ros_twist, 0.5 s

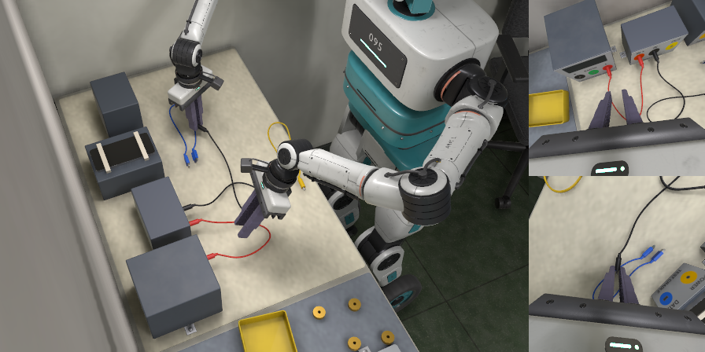R 482 -284 44, -1 2 -100, 91 42 0, 11. L 541 113 114, 45 -7 -89, -24 -97 -4, 25. Base. Camera 874 779 1354, -29 -50 -81, -88 48 2

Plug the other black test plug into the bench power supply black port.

right_twist: {linear: {x: 0.022, y: 0.155, z: 0.106}, angular: {x: 0.52, y: -0.03, z: 0.96}}
right_gripper: {position: 0.000}
left_twist: {linear: {x: -0.039, y: -0.045, z: 0.016}, angular: {x: 0.30, y: -0.20, z: -1.10}}
left_gripper: {position: 0.036}
cmd_vel: {linear: {x: 0.000, y: 0.000}, angular: {z: 0.000}}
